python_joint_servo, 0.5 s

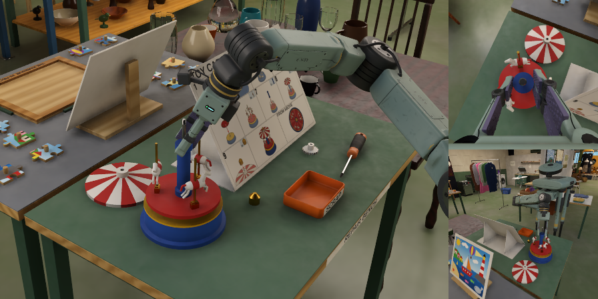R joints 25 109 -70 101 -89 88 51, 721 285 203, 41 23 -88, 50 -87 0, 35. Torso joints 618. Base. Camera -20 1034 835, 55 -65 -52, -74 -67 4
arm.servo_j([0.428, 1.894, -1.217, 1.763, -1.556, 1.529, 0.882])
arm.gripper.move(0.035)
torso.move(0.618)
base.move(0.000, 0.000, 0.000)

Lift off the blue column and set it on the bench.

arm.gripper.move(0.025)
